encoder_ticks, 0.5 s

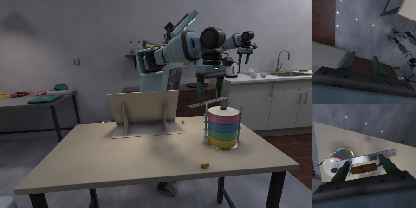R joints 108 60 -81 48 -97 103 18, 499 -614 1125, -1 1 -100, -50 -87 0, 86. L joints 113 35 -81 63 87 -115 -24, 557 322 1189, -8 12 -99, -79 -61 -1, 50. Torso joints 501. Base. Camera 630 -1247 1287, -49 82 -29, 87 50 -5
3275,2726,1129,2594,944,3223,2250,86,3329,2441,1125,2769,3043,742,1775,50,501,0,0,2048

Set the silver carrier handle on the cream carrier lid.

3275,2728,1129,2596,945,3222,2250,76,3329,2441,1125,2769,3043,741,1775,50,501,18,24,2088
